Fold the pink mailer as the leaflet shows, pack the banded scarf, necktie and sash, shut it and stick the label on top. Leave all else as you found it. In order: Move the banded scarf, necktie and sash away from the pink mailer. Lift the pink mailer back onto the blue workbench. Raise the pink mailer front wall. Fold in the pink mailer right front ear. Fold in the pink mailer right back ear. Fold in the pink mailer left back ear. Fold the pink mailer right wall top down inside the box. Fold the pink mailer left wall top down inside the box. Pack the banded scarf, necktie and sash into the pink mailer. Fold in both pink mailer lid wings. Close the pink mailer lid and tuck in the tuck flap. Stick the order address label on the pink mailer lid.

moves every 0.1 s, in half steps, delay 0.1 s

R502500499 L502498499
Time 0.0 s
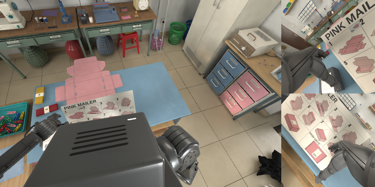C558 R494700320500600500452500588080t513490603i518589604m503590605r489590602l476588586e563680258 L397686320500600500548500412080t513510603i518411604m503410605r489410602l476412586e371631233

L498476491
L492442482
L485410476502504500500
L486396474506508501500
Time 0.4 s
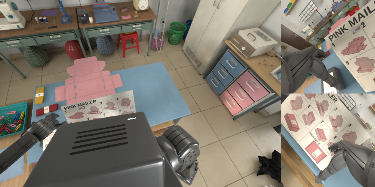C558 R494700320500600500452500588080t513490603i518589604m503590605r489590602l476588586e563680258 L396680318500600500548500412080t513510603i518411604m503410605r489410602l476412586e370630232

L490400483509516504500
L497416495513524505500
L502432507517530506500
L505442512519534507500
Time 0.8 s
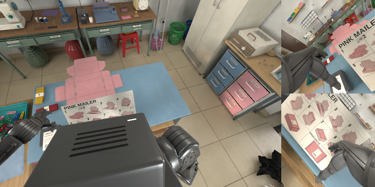C558 R494700320500600500452500588080t513490603i518589604m503590605r489590602l476588586e563680258 L394664316498600506538506408080t513510603i518411604m503410605r489410602l476412586e368623225

L507446514519534507500
L507448514519534507500
L508460510516526504500
L505476505
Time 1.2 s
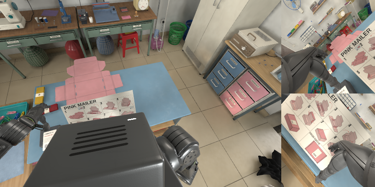C558 R494700320500600500452500588080t513490603i518589604m503590605r489590602l476588586e563680258 L395654319497598519517519403080t513510603i518411604m503410605r489410602l476412586e368619220

hold
hold
hold
hold
hold
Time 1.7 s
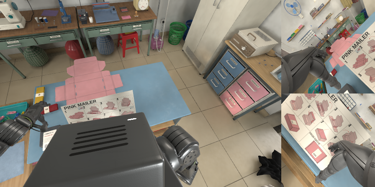C558 R494700320500600500452500588080t513490603i518589604m503590605r489590602l476588586e563680258 L395653319497598520515521403080t513510603i518411604m503410605r489410602l476412586e368619220

hold
L505498497
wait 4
B499496499
B498489498
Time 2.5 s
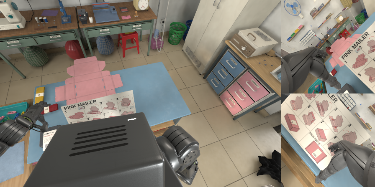C558 R494700320500600500452500588080t513490603i518589604m503590605r489590602l476588586e563680258 L396653319497598520515521403080t513510603i518411604m503410605r489410602l476412586e368619219

L506498500 B497481496
B496474495
B495468494
B494461492
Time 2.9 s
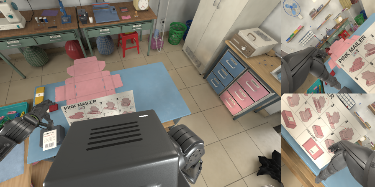C558 R501700322500600500453500588080t513490603i518589604m503590605r489590602l476588586e571680259 L403653322498598521514521403080t513510603i518411604m503410605r489410602l476412586e374619223

B493454491
B492449490
B491444489
B490439488
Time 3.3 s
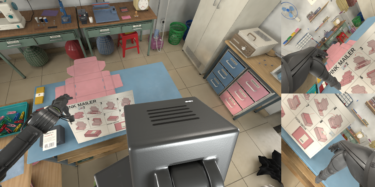C558 R524700329500600500456500590080t513490603i518589604m503590605r489590602l476588586e595680265 L426653332498598521511521403080t513510603i518411604m503410605r489410602l476412586e397619235

B489434487
B489431486
B488429486
B488428485
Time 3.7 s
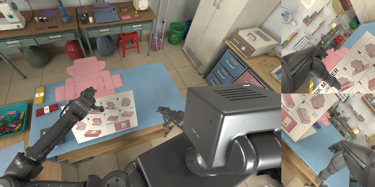C558 R555700337500600500459500591080t513490603i518589604m503590605r489590602l476588586e623680270 L456653344499598521507521402080t513510603i518411604m503410605r489410602l476412586e425619248

B488426485
B488426485
B488426486
B488428486
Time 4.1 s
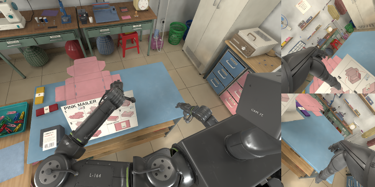C558 R584700344500600500463500593080t513490603i518589604m503590605r489590602l476588586e646680274 L486653354500598521504521402080t513510603i518411604m503410605r489410602l476412586e447619258

B488429486
R500498498 B489432486
B489436487
B490440488
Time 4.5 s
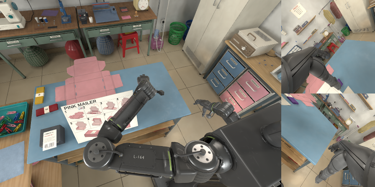C558 R618700350500600500467500594080t513490603i518589604m503590605r489590602l476588586e676680277 L520653364500598521499521402080t513510603i518411604m503410605r489410602l476412586e477619270

B491444489
B492450490
B493456491
B494462492
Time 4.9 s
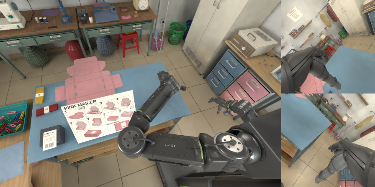C558 R644700354500600500470500595080t513490603i518589604m503590605r489590602l476588586e700680279 L547653371501598521496521402080t513510603i518411604m503410605r489410602l476412586e501619278

B495468494
B496476495
B497483497
B499491498
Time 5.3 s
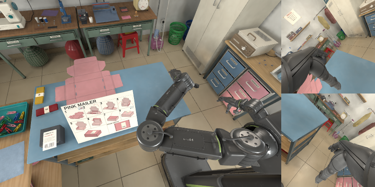C558 R660700355500600500471500596080t513490603i518589604m503590605r489590602l476588586e714680280 L563653375501598520494520402080t513510603i518411604m503410605r489410602l476412586e515619283

hold
hold
hold
hold
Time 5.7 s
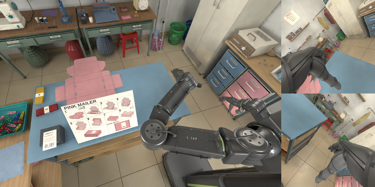C558 R662700356500600500472500596080t513490603i518589604m503590605r489590602l476588586e716680280 L565653376501598521494521402080t513510603i518411604m503410605r489410602l476412586e517619284

hold
hold
hold
hold
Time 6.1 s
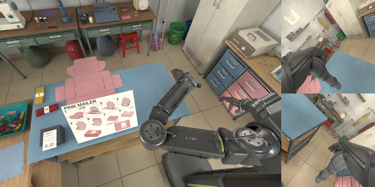C558 R662700355500600500472500596080t513490603i518589604m503590605r489590602l476588586e716680280 L565653376502598521494521402080t513510603i518411604m503410605r489410602l476412586e517619284

hold
R498498501
R488492505503496505500e502504517
R469484515506490508500e505508536
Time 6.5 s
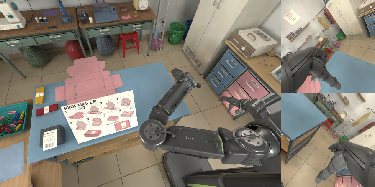C558 R661700356500600500472500596080t513490603i518589604m503590605r489590602l476588586e716680280 L565653376502598521494521402080t513510603i518411604m503410605r489410602l476412586e517619284

R451474525511484513500e508510558
R434464533515478516500e508512582
R421454536516472520500e511510604
R410446537516466520500e514502625
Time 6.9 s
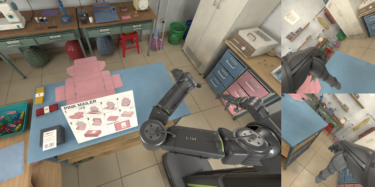C558 R652696361493600506463492592080t513490603i518589604m503590605r489590602l476588586e717683293 L565653376502598521494521402080t513510603i518411604m503410605r489410602l476412586e517619284

R409442535518462519500e517490645
R413442534517460515500e520476658
R422444532516458512500e523458664
R438448534513460505500e526436667
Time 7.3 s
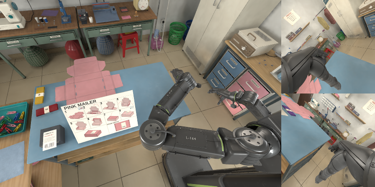C558 R636686367481597513445478581080t513490603i518589604m503590605r489590602l476588586e720680319 L565653376502598521494521402080t513510603i518411604m503410605r489410602l476412586e517619284

R457452539510466500500e531414664
R480458547508474494500e534394653
R502462558504482491500e538378637
R522464567503490488500e543364618
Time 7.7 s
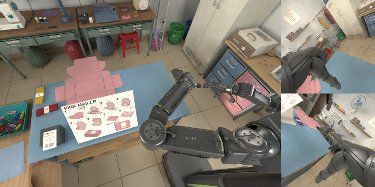C558 R628679373479597516431474568080t513490603i518589604m503590605r489590602l476588586e724669340 L565653376502598521494521402080t513510603i518411604m503410605r489410602l476412586e517619284

R540462578500500485500e546360596
R557456586499510487500e546360571
R569450587497518489500e548364549
R576446585498522493500e549374529
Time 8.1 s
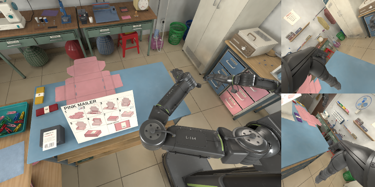C558 R634673386487598516428479566080t513490603i518589604m503590605r489590602l476588586e731646358 L565653376502598521494521402080t513510603i518411604m503410605r489410602l476412586e517619284

R577442579497526497500e544388513
R573442570496526501500e541406500
R567446560495526503500e533424494
R556454547497524503500e529438491
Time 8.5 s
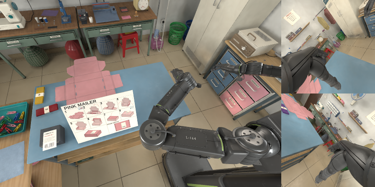C558 R647664400492598516438483576080t513490603i518589604m503590605r489590602l476588586e740626361 L565653376502598521494521402080t513510603i518411604m503410605r489410602l476412586e517619283

R545462534499520504500e521454491
R533472523500514502500e516468492
R520482511
hold
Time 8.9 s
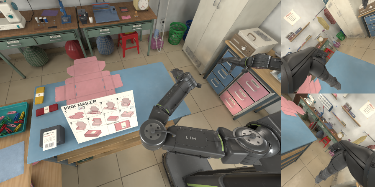C558 R655657407491598515448483584080t513490603i518589604m503590605r489590602l476588586e744617359 L565653376502598521494521402080t513510603i518411604m503410605r489410602l476412586e517619284

hold
hold
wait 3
R501498496500500502500
hold
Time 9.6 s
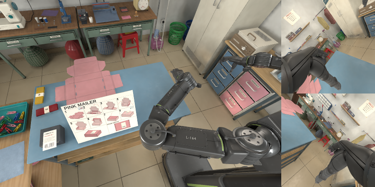C558 R656656408491599515449483584080t513490603i518589604m503590605r489590602l476588586e745616359 L565653376502598521494521402080t513510603i518411604m503410605r489410602l476412586e517619284

R501498496
hold
hold
B500499501
B500497505
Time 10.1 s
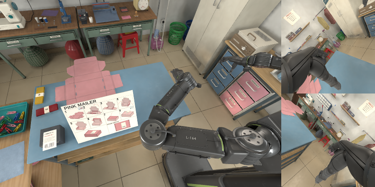C558 R656656408491599515449483584080t513490603i518589604m503590605r489590602l476588586e745616358 L565653376502598521494521402080t513510603i518411604m503410605r489410602l476412586e517619284

B500492512
B501487520
B501483527
B501479533
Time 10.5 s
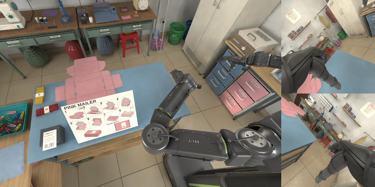C558 R654656409490599514445483582080t513490603i518589604m503590605r489590602l476588586e745616362 L564653373501598521498521402080t513510603i518411604m503410605r489410602l476412586e519619280

B501474540
B502470546
B502467552
B502463558
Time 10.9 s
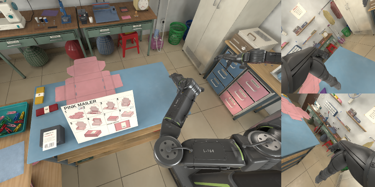C558 R648656413489599513436483575080t513490603i518589604m503590605r489590602l476588586e744616376 L563653366498598521510521403080t513510603i518411604m503410605r489410602l476412586e529619269

B503460563
B504457568
B504454572
B504451576
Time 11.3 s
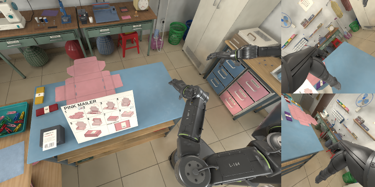C558 R637656417486599511423483562080t513490603i518589604m503590605r489590602l476588586e738616398 L562653355494598520528521406080t513510603i518411604m503410605r489410602l476412586e546619254

B505449579
B505447583
B505446585
B505445587
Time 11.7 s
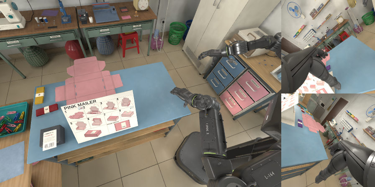C558 R623656419484599507411483542080t513490603i518589604m503590605r489590602l476588586e726616424 L564653342490598518549521415080t513510603i518411604m503410605r489410602l476412586e571619240

B505444587
B506444588
B506444588
B506444588
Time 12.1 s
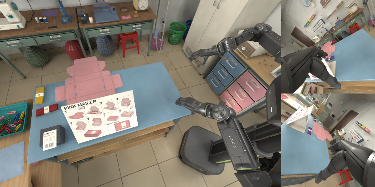C558 R607656417483598503403483518080t513490603i518589604m503590605r489590602l476588586e706616448 L570653328486598515569521430080t513510603i518411604m503410605r489410602l476412586e602619232

B505445587
B505446585
B505447582
B505449579
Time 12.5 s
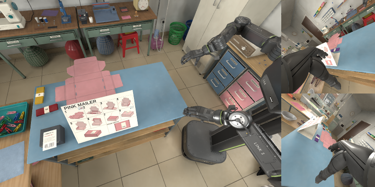C558 R593656412483599499402483494080t513490603i518589604m503590605r489590602l476588586e680616466 L579653317482598511584521450080t513510603i518411604m503410605r489410602l476412586e634619231

B504451576
B504454573
B503457568
B503460563
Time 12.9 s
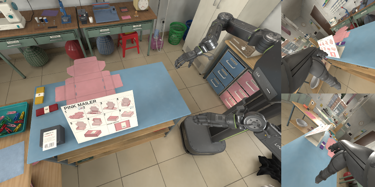C558 R581656405484599495405483472080t513490603i518589604m503590605r489590602l476588586e655616477 L589653309481598507593521469080t513510603i518411604m503410605r489410602l476412586e662619237

R503498497 B503463558
B502466553
B502470546
B501474540
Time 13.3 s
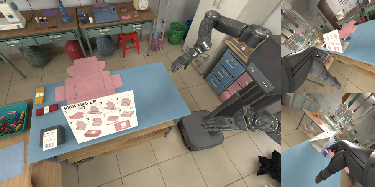C558 R574656398485599492411483457080t513490603i518589604m503590605r489590602l476588586e634616481 L597653304480598503597521485080t513510603i518411604m503410605r489410602l476412586e682619246

B501479533
B501483527
B501488520
B500492513
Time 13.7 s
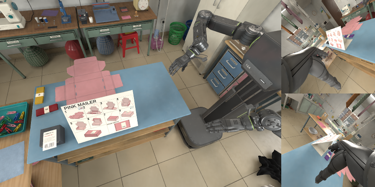C558 R570656394485598491416483449080t513490603i518589604m503590605r489590602l476588586e621616482 L602653303479598501598521494080t513510603i518411604m503410605r489410602l476412586e693619253

hold
B500496501
B500492500
B500485500
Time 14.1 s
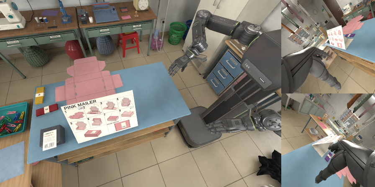C558 R570656393485599491416483448080t513490603i518589604m503590605r489590602l476588586e618616482 L603653302479598501598521495080t513510603i518411604m503410605r489410602l476412586e696619255

B500478500
B500471500
B500464500
B500459500
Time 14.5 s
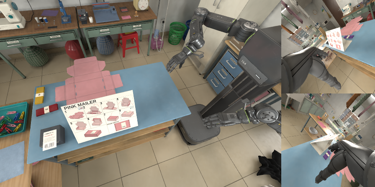C558 R566656404486599491416483448080t513490603i518589604m503590605r489590602l476588586e615616494 L599653314479598501598521495080t513510603i518411604m503410605r489410602l476412586e692619267

B500454500
B500449500
B500444501
B500440501
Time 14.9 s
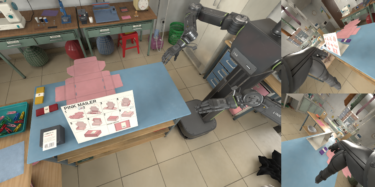C558 R561656421485599491416483448080t513490603i518589604m503590605r489590602l476588586e610616508 L594653330479598501598521495080t513510603i518411604m503410605r489410602l476412586e688619281

B500436500
B500433500
B500431500
B500430501
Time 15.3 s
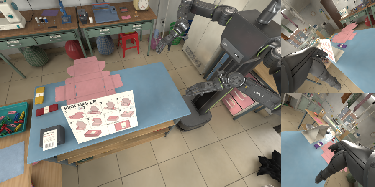C558 R553656447486599491416483448080t513490603i518589604m503590605r489590602l476588586e602616533 L586653357479598501598521495080t513510603i518411604m503410605r489410602l476412586e680619306

B500430501
B500430500
B500430500
B500430500
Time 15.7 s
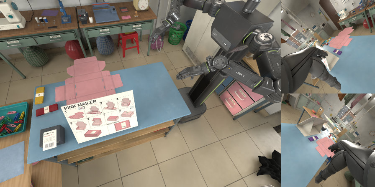C558 R544656475486599491417483448080t513490603i518589604m503590605r489590602l476588586e593616561 L578653385479598501598521495080t513510603i518411604m503410605r489410602l476412586e672619334

B500432501
B500435500
B500439500
B500443500
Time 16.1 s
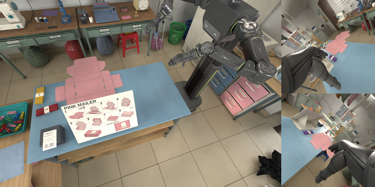C558 R536656502486598490417483448080t513490603i518589604m503590605r489590602l476588586e585616588 L569653412479598501598521496080t513510603i518411604m503410605r489410602l476412586e664619361

B500447501
B500451501
B500456500
B500462500
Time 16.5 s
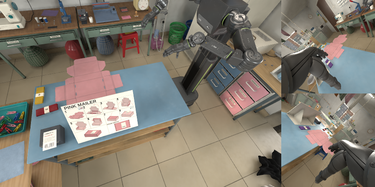C558 R530656522486598490417483447080t513490603i518589604m503590605r489590602l476588586e578616609 L563653432479598501598521496080t513510603i518411604m503410605r489410602l476412586e657619383

B500469500
B500475500
B500482500
B500489500
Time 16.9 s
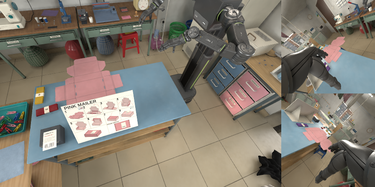C558 R526656535486598490417483447080t513490603i518589604m503590605r489590602l476588586e573616624 L559653445480598501598521496080t513510603i518411604m503410605r489410602l476412586e653619398

B500495501
B500497504
B500494510
B500489517
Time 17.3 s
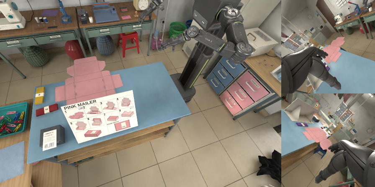C558 R525656535486599490417483446080t513490603i518589604m503590605r489590602l476588586e572616625 L560653445479598501598521497080t513510603i518411604m503410605r489410602l476412586e653619400

B501484524
B501479531
B501474538
B501470545
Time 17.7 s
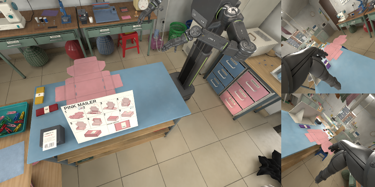C558 R523656531486599489421483441080t513490603i518589604m503590605r489590602l476588586e565616625 L564653444479598500598521504080t513510603i518411604m503410605r489410602l476412586e659619404

B502467551
B502463557
B502459563
B503456568
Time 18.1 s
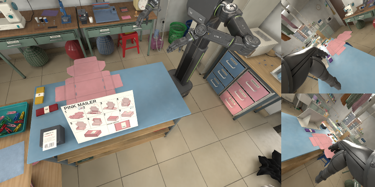C558 R519656522488599487433483428080t513490603i518589604m503590605r489590602l476588586e541616621 L574653443480598496596521521080t513510603i518411604m503410605r489410602l476412586e676619422

B504453572
B504450575
B504447579
B504446583
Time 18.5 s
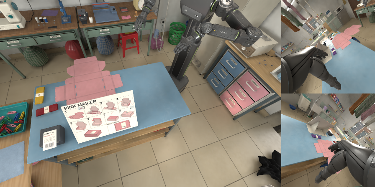C558 R515656511491599485448483416080t513490603i518589604m503590605r489590602l476588586e523616614 L585653445481598492590521539080t513510603i518411604m503410605r489410602l476412586e687619440

B504445585
B504443586
B505442587
B505442588
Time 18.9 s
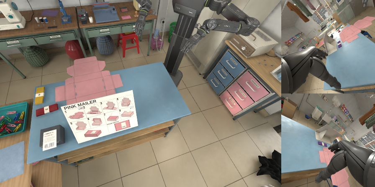C558 R515656497495599484470483406080t513490603i518589604m503590605r489590602l476588586e497616598 L599653449483598488578521560080t513510603i518411604m503410605r489410602l476412586e699619469

B505443588
B505443588
B505444586
B504445584
